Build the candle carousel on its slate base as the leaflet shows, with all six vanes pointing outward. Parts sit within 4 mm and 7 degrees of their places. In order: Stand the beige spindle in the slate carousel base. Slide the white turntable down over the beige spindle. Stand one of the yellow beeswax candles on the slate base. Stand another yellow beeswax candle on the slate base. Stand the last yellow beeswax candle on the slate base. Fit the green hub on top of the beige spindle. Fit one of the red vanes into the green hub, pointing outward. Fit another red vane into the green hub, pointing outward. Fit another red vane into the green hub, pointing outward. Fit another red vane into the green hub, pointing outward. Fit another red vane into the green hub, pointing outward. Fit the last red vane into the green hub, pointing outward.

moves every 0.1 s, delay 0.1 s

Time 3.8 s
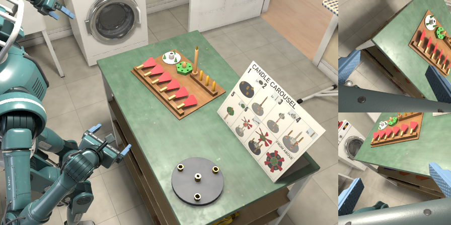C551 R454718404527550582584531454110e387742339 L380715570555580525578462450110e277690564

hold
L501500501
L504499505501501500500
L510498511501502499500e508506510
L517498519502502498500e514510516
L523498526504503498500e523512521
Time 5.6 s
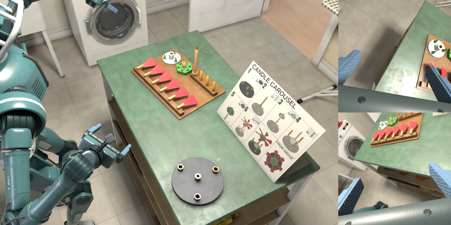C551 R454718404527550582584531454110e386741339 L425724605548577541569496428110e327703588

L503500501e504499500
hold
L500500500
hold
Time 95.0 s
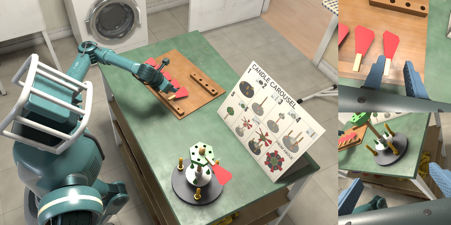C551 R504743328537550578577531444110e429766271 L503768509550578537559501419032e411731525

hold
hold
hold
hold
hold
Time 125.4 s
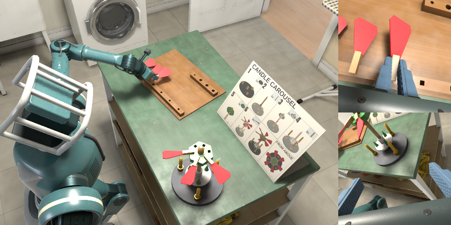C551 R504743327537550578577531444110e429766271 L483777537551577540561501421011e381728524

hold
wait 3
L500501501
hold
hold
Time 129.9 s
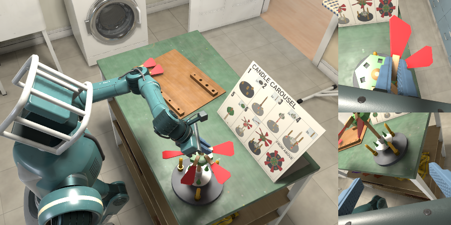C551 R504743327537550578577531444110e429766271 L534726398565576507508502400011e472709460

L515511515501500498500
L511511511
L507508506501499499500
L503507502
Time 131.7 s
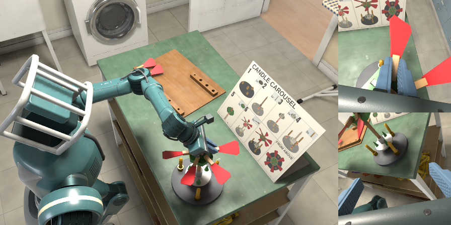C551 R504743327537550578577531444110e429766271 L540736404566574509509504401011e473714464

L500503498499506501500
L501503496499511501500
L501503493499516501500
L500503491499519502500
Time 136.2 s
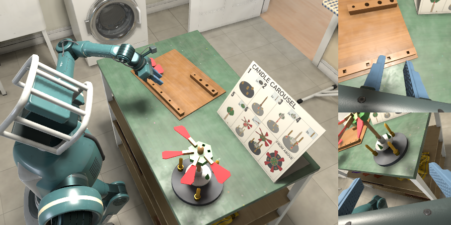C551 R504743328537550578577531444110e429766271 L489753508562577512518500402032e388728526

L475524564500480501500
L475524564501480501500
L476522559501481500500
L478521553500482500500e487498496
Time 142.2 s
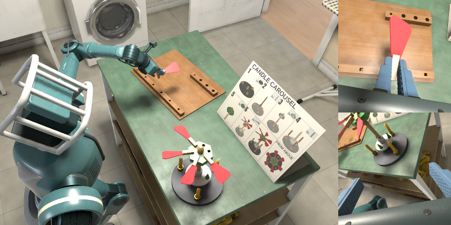C551 R504743328537550578577530444110e429766271 L493751515555577533551500414011e394730526

L531471445501506500500
L532471444500506500500
L532472444500505499500
L531473445500506499500
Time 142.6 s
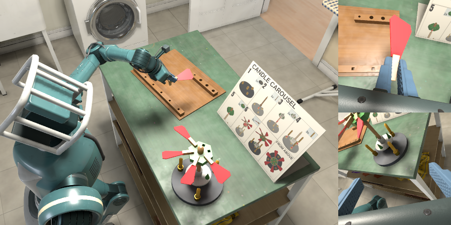C551 R504743328537550578577530444110e429766271 L507739492557577529544501410011e422730523

L530473444500506500500e554482470
L530473442500506500500e548472467
L530475441500506500500e539463466
L529476441500507499500e534464463
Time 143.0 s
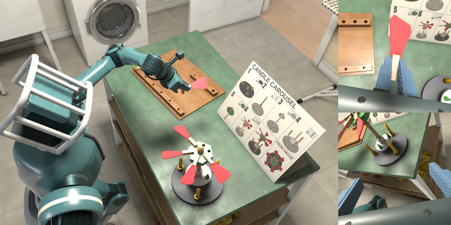C551 R504743328537550578577531444110e429766271 L519728469559577524536501407011e445722510

L527477440499507499500e533473459
L526479439499507499500e532479454
L525482437500507500500
L522484435500507499500
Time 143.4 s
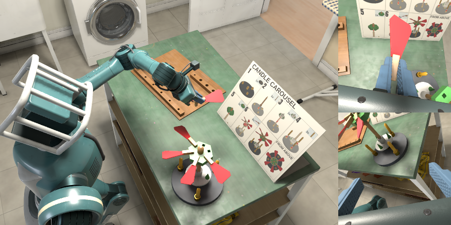C551 R504743328537550578577531444110e429766271 L531718444562577518528501404011e459710493

L519488433500508499500
L513496432500508499500
L507505432499508499500
L497516439499508499500
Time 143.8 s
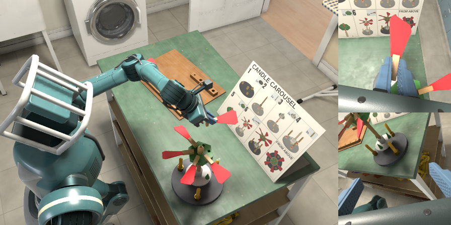C551 R504743328537550578577531444110e429766271 L538715416563576512517501402011e468704471

L489523450499507500500
L485525466500505500500
L486521480500503500500
L491513491
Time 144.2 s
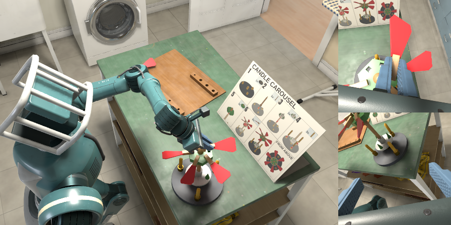C551 R504743327537550578577531444110e429766271 L534724397565576507509501400011e472706460

hold
hold
hold
hold
L507499508500500499500
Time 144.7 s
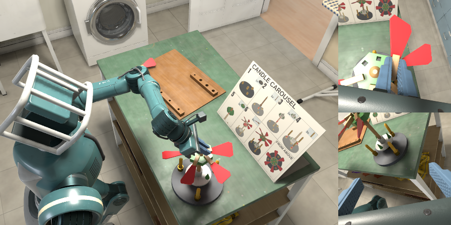C551 R504743327537550578577531444110e429766271 L532726396564576506508501400011e472708459

L514500515501499498500
L517505518
L515511516501499498500
L510511511
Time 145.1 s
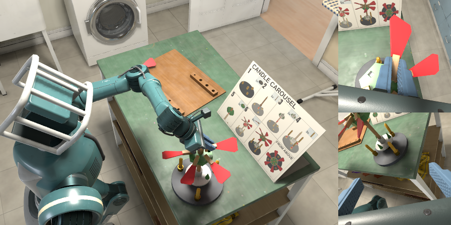C551 R504743328537550578577531444110e429766271 L537727402566575507509502400011e472708462

L506508506501499499500
L503506503
L501507501
L500507501
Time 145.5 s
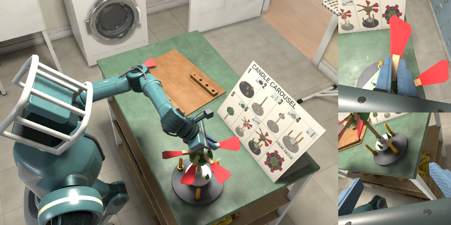C551 R504743327537550578577531444110e429766271 L540731404567574509511503401011e472711464

L500507500
L500507500
L500506500
L500504500
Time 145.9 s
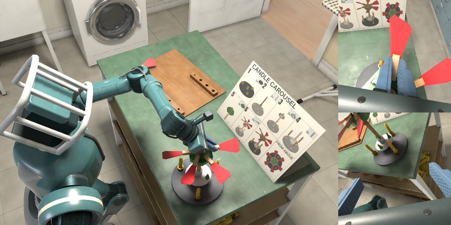C551 R504743327537550578577531444110e429766271 L540734404567574509511503401011e472712465

hold
hold
hold
L500503500
L500507500
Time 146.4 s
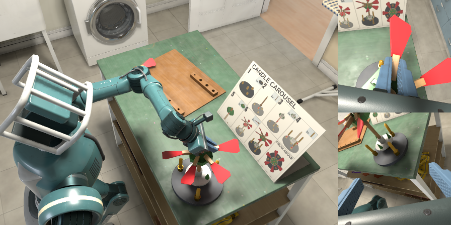C551 R504743327537550578577531444110e429766271 L540734404567574509511503401011e472713465

L500508500
L500505500500501500500
L501503498499505501500
L501503496499511502500
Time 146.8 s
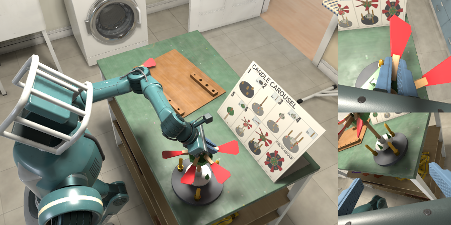C551 R504743327537550578577531444110e429766271 L540736404567574508509503400011e473714465

L501503494499516502500
L501503492500520502500
L500503490500523502500
L499503489500526502500
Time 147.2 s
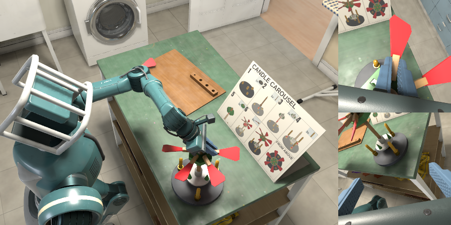C551 R504743328537550578577531444110e429766271 L540737401565576492486502401011e472716469

L497502489499527501500
L496502489499528501500
L495502489500529500500
L494502490500527500500
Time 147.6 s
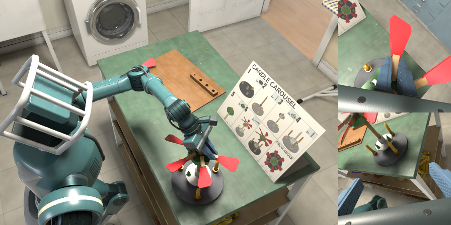C551 R504743328537550578577531444110e429766271 L539737397556577468450501414011e471720474

L493502492500525500500
L494502493500522501500
L495501494500519501500
L495501496500515500500
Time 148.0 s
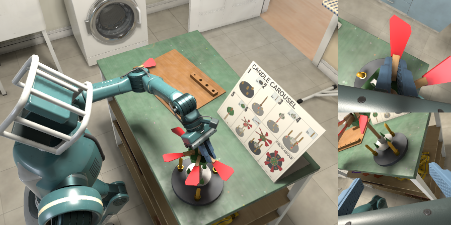C551 R504743328537550578577531444110e429766271 L536737394542577452424501435011e471723475

L497501498
L499501500500503500513
hold
hold
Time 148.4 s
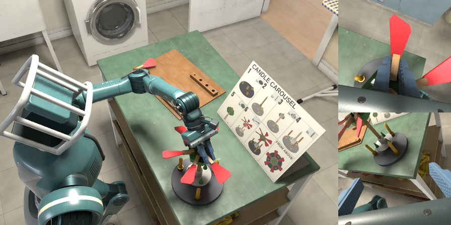C551 R504743328537550578577531444110e429766271 L535737393537577448418501443019e471724475

hold
hold
hold
L498497502
L496492505
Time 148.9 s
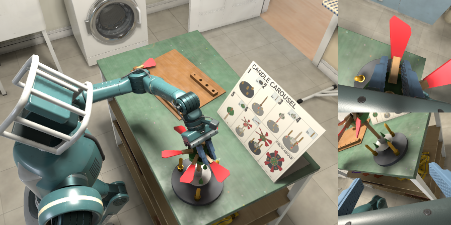C551 R504743327537550578577531444110e429766271 L535737393537577448418501443024e471725475

L494486510
L491481514
L487473521500499500500
L483467530500496500508
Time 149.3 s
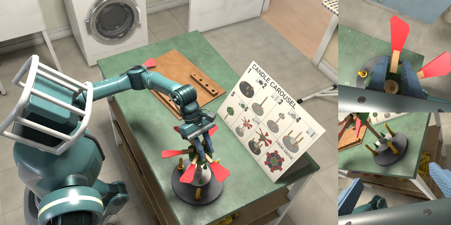C551 R504743327537550578577531444110e429766271 L532731398537577448418501443024e470722478

L480466542500492500500
L478470553500488501500
L476482561500484501500
L475497565500481501500
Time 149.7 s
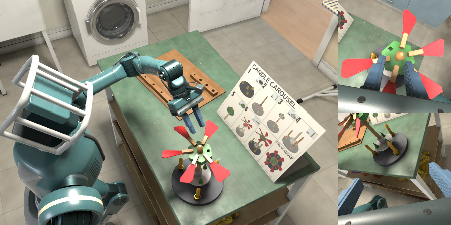C551 R504743327537550578577531444110e429766271 L523718416543577453426501433032e463717490

L474509567500480501500
L474514567500481501500
L474518566501481501500
L475520565501481501500
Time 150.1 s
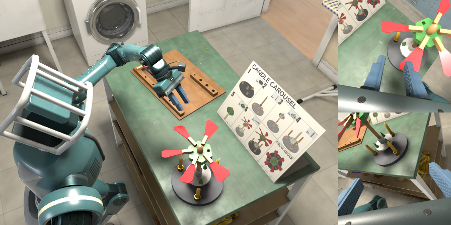C551 R504743328537550578577531444110e429766271 L512721443554577466447500415032e446719509

L475522565500481501500
L475523565500481501500
L475524564500482501500
L475524563500482501500
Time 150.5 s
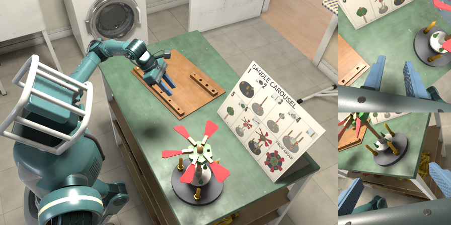C551 R504743328537550578577531444110e429766271 L502730470561577482472500404032e424725522

L474525564500482501500
L474525564501482501500
L474525563501482500500
L474526562500481500500
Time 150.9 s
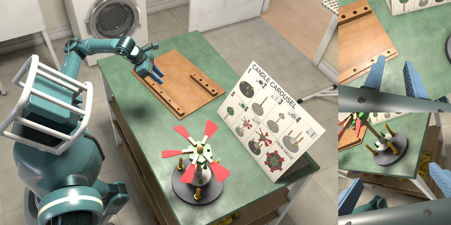C551 R504743328537550578577531444110e429766271 L491740496563578498497500400032e397728526

L474527562500482501500
L474527563500482501500
L474527563500482500500
L473527562500482500500e470493489
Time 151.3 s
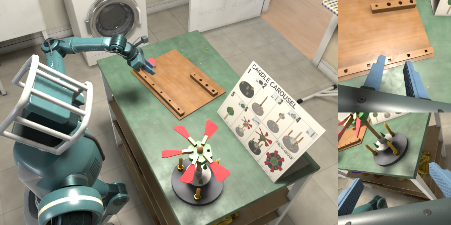C551 R504743327537550578577531444110e429766271 L480751522561578515523500403032e375724523

L473527563500481501500e479495491
L474526562500482501500
L474526559501483501500
L477522552501485500500
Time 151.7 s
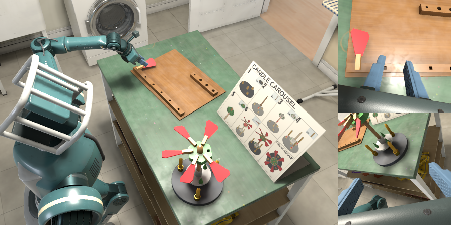C551 R504743327537550578577531444110e429766271 L468762548555578529547500412032e365721519

L481518542500487500500
L487513529500491500500
L494506515
hold
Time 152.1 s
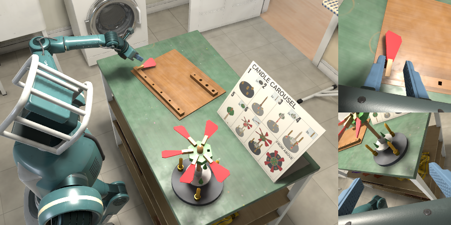C551 R504743328537550578577531444110e429766271 L461769563549578538561500420032e363720518

L500500500500499500500
hold
L500500500
L500501500
L502509501
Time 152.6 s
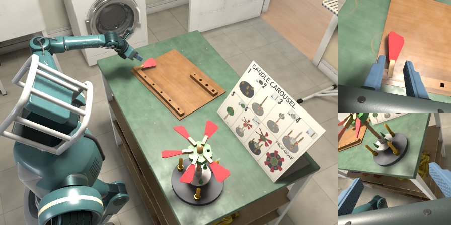C551 R504743327537550578577531444110e429766271 L461769564549578538561500421032e363720518

L503519501
L504528501500500501500
L503532500
L501529500
